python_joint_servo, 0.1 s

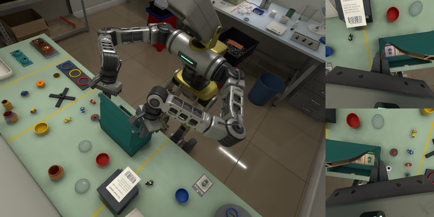R joints 87 31 -71 95 -103 96 36, 513 -111 163, 27 7 -96, 40 -91 5, 2. L joints 92 33 -77 98 -100 95 47, 500 115 165, 27 -3 -96, -28 -96 -5, 2. Torso joints 331. Base. Camera 751 366 833, -49 -34 -80, -70 70 13
right.servo_j([1.524, 0.546, -1.248, 1.651, -1.796, 1.681, 0.630])
right.gripper.move(0.002)
left.servo_j([1.597, 0.575, -1.341, 1.712, -1.749, 1.663, 0.815])
left.gripper.move(0.002)
torso.move(0.331)
base.move(0.000, 0.000, 0.000)

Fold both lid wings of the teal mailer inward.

right.servo_j([1.515, 0.542, -1.253, 1.707, -1.845, 1.681, 0.831])
right.gripper.move(0.000)
left.servo_j([1.592, 0.563, -1.350, 1.760, -1.802, 1.667, 1.017])
left.gripper.move(0.000)
